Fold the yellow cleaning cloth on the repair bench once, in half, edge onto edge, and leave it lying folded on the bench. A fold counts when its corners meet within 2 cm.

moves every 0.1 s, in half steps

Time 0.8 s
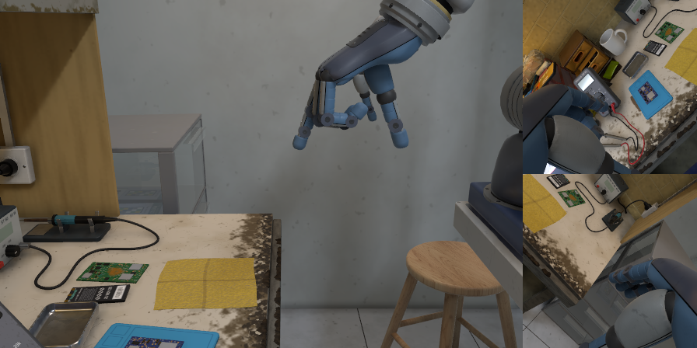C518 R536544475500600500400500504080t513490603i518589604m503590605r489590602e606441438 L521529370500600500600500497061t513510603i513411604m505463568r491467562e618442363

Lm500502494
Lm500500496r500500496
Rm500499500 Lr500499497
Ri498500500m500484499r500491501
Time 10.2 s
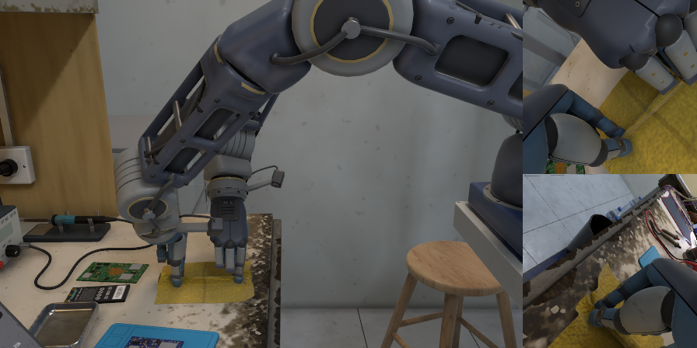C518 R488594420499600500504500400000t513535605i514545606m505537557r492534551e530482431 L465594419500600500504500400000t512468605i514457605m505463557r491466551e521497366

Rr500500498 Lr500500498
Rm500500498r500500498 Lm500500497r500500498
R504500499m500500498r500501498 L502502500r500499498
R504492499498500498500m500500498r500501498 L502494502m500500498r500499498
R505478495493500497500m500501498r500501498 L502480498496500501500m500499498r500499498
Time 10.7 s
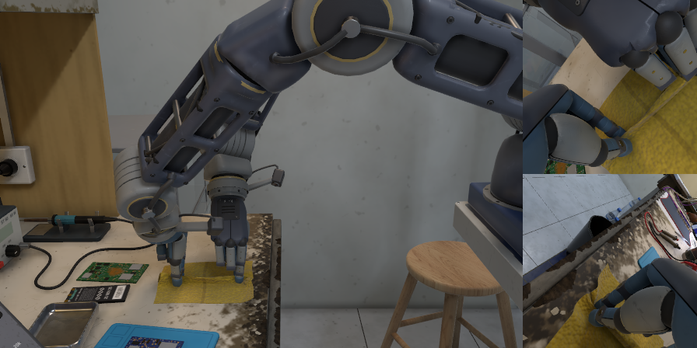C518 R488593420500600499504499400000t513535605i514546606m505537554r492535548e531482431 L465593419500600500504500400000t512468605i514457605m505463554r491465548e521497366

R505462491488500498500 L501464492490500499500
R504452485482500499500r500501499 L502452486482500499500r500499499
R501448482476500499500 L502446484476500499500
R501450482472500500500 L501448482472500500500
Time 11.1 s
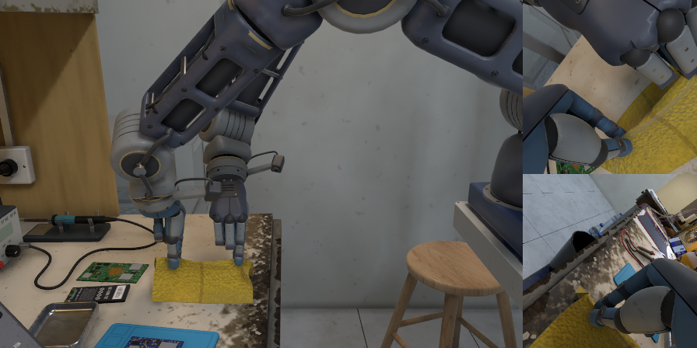C518 R488583417501599484504484401000t512535605i514545606m505538553r492536547e533479435 L465583416500599485504485401000t512468605i514457605m505462553r491464547e525489371

R503454481472500500500 L501454482471500498500
R502466488478500499500 L502466488478500499500
R501482494 L503482493
R502496498
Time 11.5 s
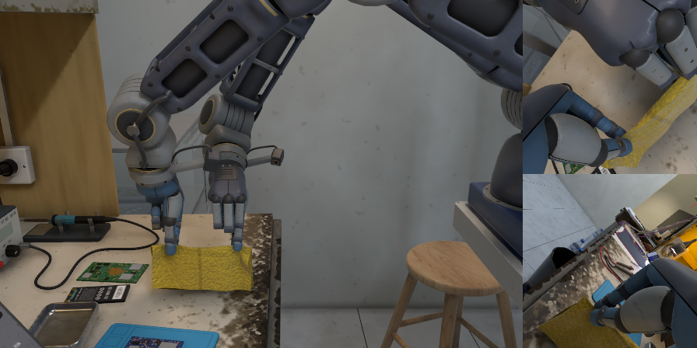C518 R488577414502596472504472404000t512536605i514545606m505538553r492536547e534478439 L465577413501596473504473404000t512468605i514457605m505462553r491464547e529484378

hold
hold
hold
hold
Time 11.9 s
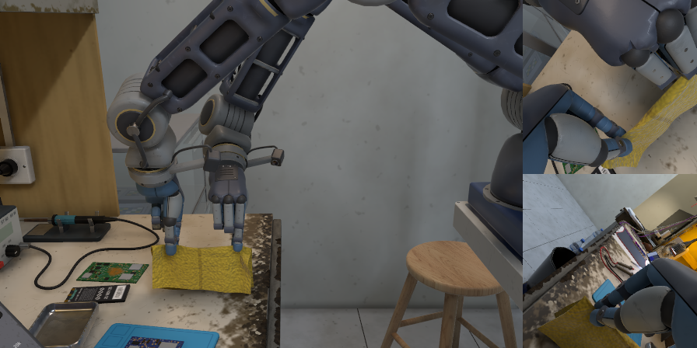C518 R488577414502596472504472404000t512536605i514545606m505538553r492536547e534478439 L465578413501596473504473404000t512468605i514457605m505462553r491464547e529484378

R502500498
hold
hold
hold
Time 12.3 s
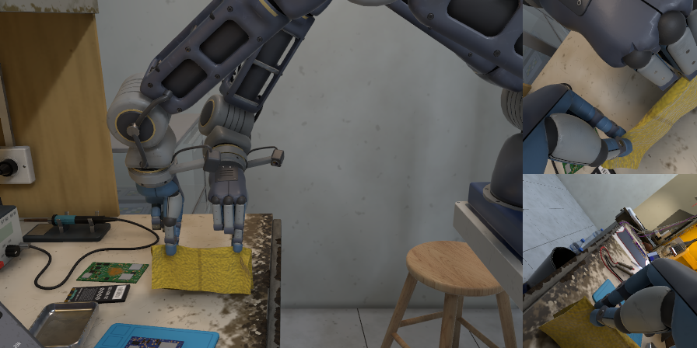C518 R488577414502596472504472404000t512536605i514545606m505538553r492536547e534478439 L465578413501596473504473404000t512468605i514457605m505462553r491464547e528484378

R502504514486500500500 L500502514486500498500
R500510530472502500500e478540544 L500508528471500498500
R501520546467502499500 L500518544465500499500
R499526551467500499500 L499526549467500499500
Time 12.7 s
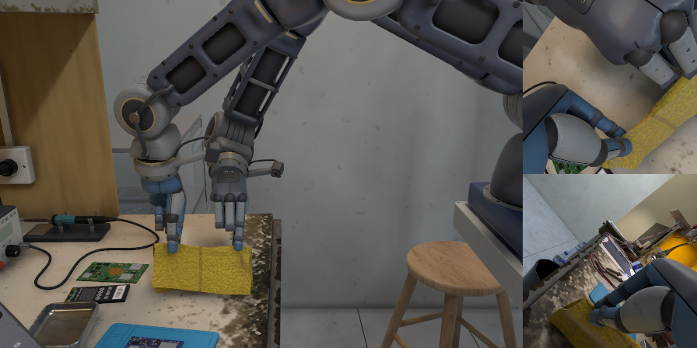C518 R488580419502590457503457410000t512536605i514545606m505538553r492536547e530485446 L465580418502591458504458409000t512468605i514457605m505462553r491464547e529488389

R500530557472500500500 L500530557469500498500
R500532555476500499500 L500532557474500500500
R500532555480500499500i504480490 L500532555480500501500
R499532551486500498500 L499532551486500500500
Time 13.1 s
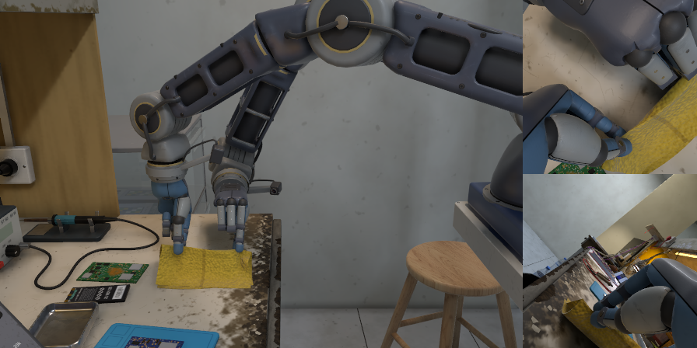C518 R488587432502580440503440420000t510535605i514542605m505538553r492536547e527499459 L464587431503580440503440420000t512468605i514457605m505462553r491464547e529502404

R500528540492500499500 L500528540
R500524530 L500524530498500500500
R500514516 L500512516
L501504506
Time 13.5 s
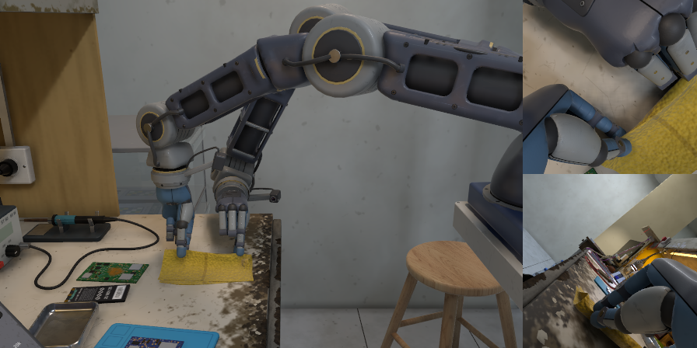C518 R488592437503578438502438422000t510535605i514542605m505538553r492536547e526507465 L464592436503579438503438421000t511468605i514457605m505462553r491464547e528511409

hold
R502498500
R502498500
hold
L502496498
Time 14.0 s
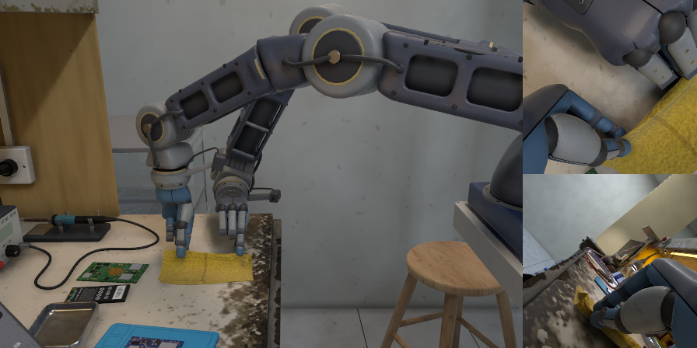C518 R487592437503579438502438421000t510535605i514542605m505538553r492536547e526507465 L464592436503579438503438421000t511467605i514458605m505462553r491464547e528511409

R502496498
hold
L502498498
hold
hold
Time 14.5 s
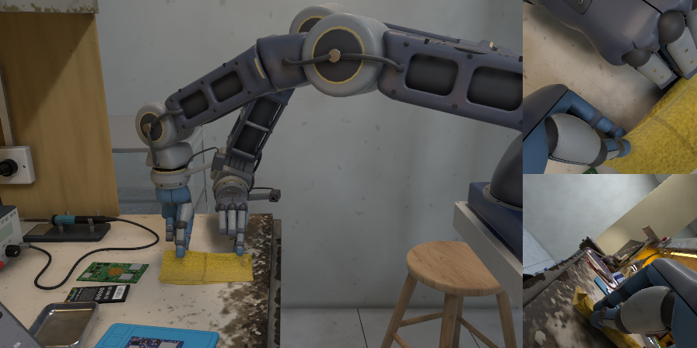C518 R487591437503579438503438421000t510535605i514542605m505538553r492536547e526506465 L464591436503579438503438421000t511467605i514458605m505462553r491464547e528511409

Lt504481492
Rt503513495i502487494m500499502r500500502 Lt503487495i502512495m500501502r500501502
Rt503499498i500501499m500500505r500498505 Lt503499498i500498499m500500505r500502505
Rt502490499i498511500m500499509r500498506 Lt502507500i499489500m500502507r500501506
Rt503488499i496514500r500499505 Lt502509500i498487500m500501507r500501505
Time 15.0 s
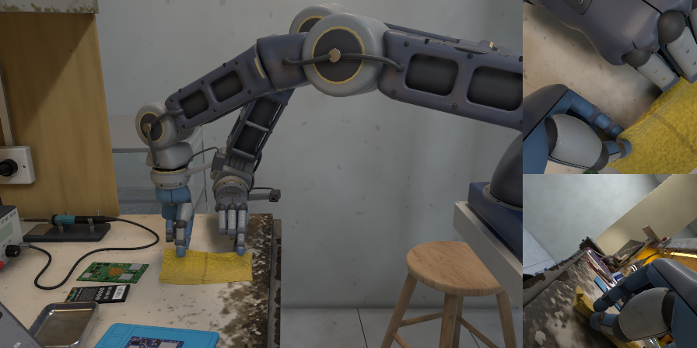C518 R487591437503579438502438421000t512531604i515547605m505537559r492534552e526506465 L464591436503579438503438421000t512470604i514453605m505464558r491466552e528511409

Rt503488500i496514500r500500504 Lt501509500i498488500m500501504r500501504
Rt501494500i498506500 Lt500504500i499495500
Rt500498500i499501500 Lm500499502
R502496500t499501500 L502496500
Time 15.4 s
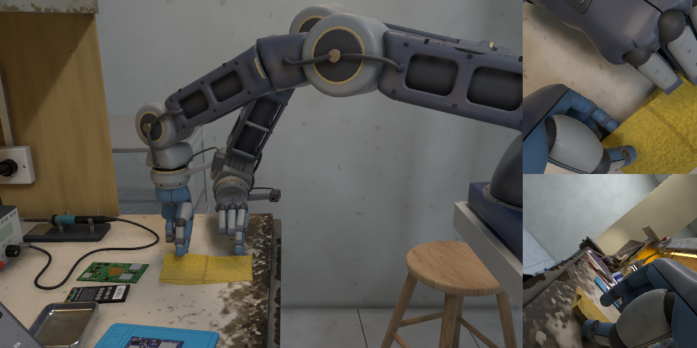C518 R488592437503579438502438421010t513523604i513556605m505537562r492534555e526506465 L464591436503579438503438421009t512476604i513445605m506464561r491467555e528511409

R501482506504498501500 L501482506504500499500
R500466512510498503500t500493500i500507500e506466485 L502466512510502501500t500507500i500494500
R501450510523500503500 L502450498521502503500i500493500
R501440504533500501500 L503440477531500502500
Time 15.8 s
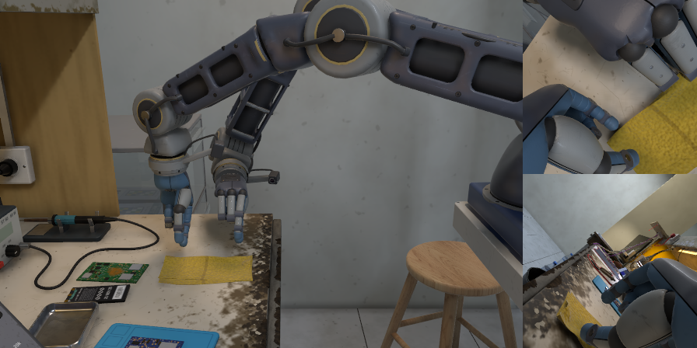C518 R487584439502585448504448415018t513518604i513561605m505537562r492534555e528499462 L464584436502585447503447415018t512482604i513440605m506463563r491467555e529505406

R500436502537500503500 L504434447536498501500
R501438504537500503500 L505436422539500503500
R501446508536500501500 L507446408539500503500e506420390
R501460510535500501500 L507460410535500501500
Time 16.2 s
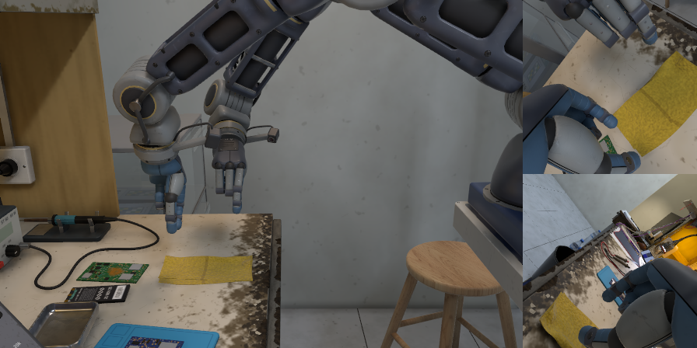C518 R487572442501596473504473404020t513516604i513562605m505537562r492534555e534481452 L465572421501596473504473404020t512483604i513438605m506463563r491467555e530485386

R503478506522500501500 L504478443522500501500
R502492502
hold
hold
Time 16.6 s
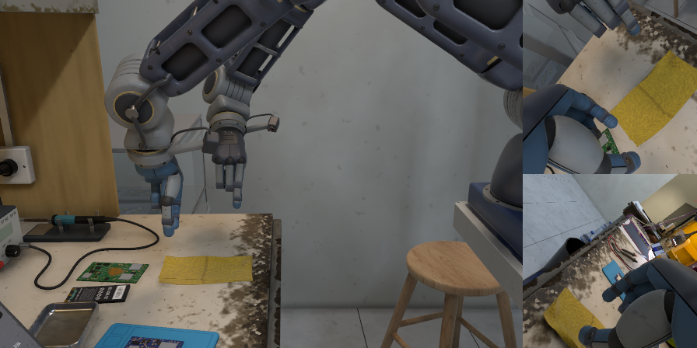C518 R487571442501598479504479402020t513516604i513562605m505537562r492534555e536477449 L465571416500598479504479402020t512483604i513438605m506463563r491467555e530481377

R502498500
hold
hold
L502500502
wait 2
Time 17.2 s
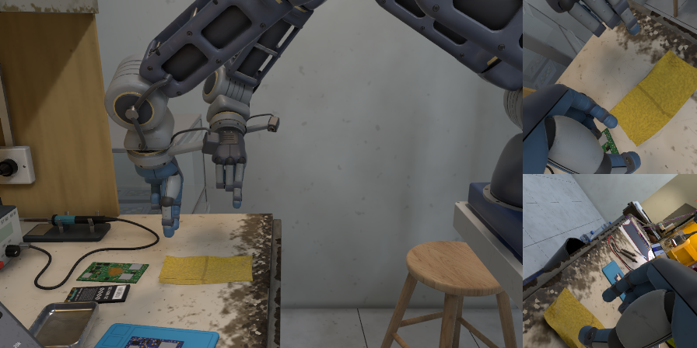C518 R487571443501598479504479402020t513516604i513562605m505537562r492534555e536477449 L465571417500598479504479402020t512483604i513438605m506463563r491467555e530482377

hold
hold
hold
hold
hold
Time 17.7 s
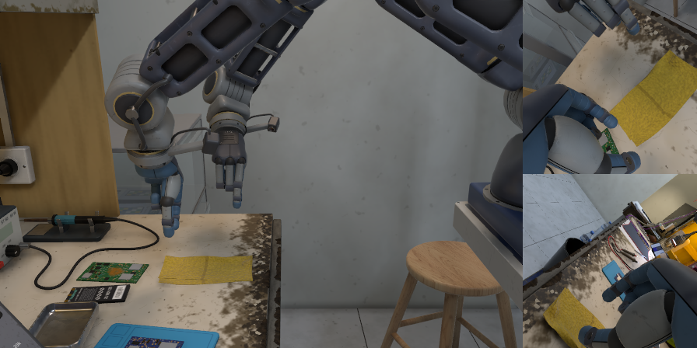C518 R487571443501598479504479402020t513516604i513562605m505537562r492534555e536477449 L465571417500598479504479402020t512483604i513438605m506463563r491467555e530482377

hold
hold
hold
hold
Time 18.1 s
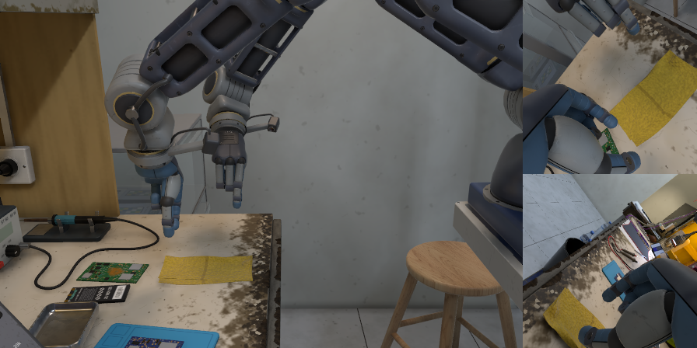C518 R487571443501598479504479402020t513516604i513562605m505537562r492534555e536477449 L465571417500598479504479402020t512483604i513438605m506463563r491467555e530482377

hold
hold
hold
hold
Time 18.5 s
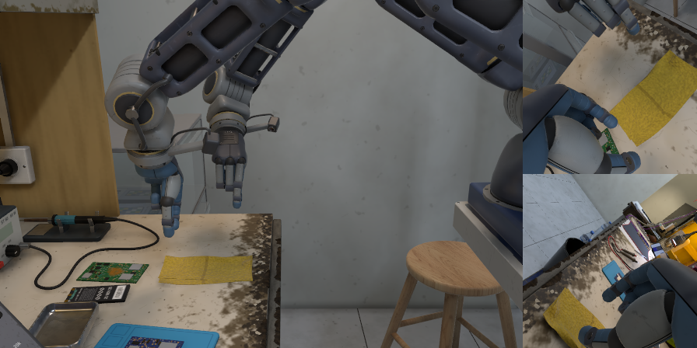C518 R487571443501598479504479402020t513516604i513562605m505537562r492534555e536477449 L465571417500598479504479402020t512483604i513438605m506463563r491467555e530482377

done
